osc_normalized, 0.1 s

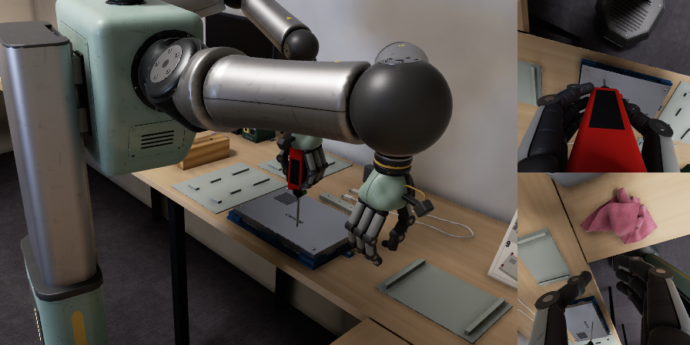R 355 -379 1032, 0 0 -100, -100 0 0, 36, tips 0 -28 145, 23 26 146, 0 26 147, -23 26 147. L 440 -8 983, 1 -2 -100, -37 93 -2, 35, tips 0 28 144, 23 -23 146, 0 -25 146, -23 -21 146. Base. Camera -230 -948 1532, 46 78 -42, 87 -50 2

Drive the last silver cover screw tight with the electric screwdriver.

[0.001, 0.002, 0.000, 0.000, 0.000, 0.000, 0.45, 0.000, 0.000, 0.000, 0.000, 0.000, 0.000, 0.000, 0.000, 0.000, 0.000, 0.000, 0.000, -0.028, 0.136, -0.001, 0.000, 0.000, 0.000, 0.68, 0.000, 0.000, 0.000, 0.000, 0.000, 0.000, 0.000, 0.000, 0.000, 0.000, 0.000, 0.000, 0.000, 0.000, 0.000]
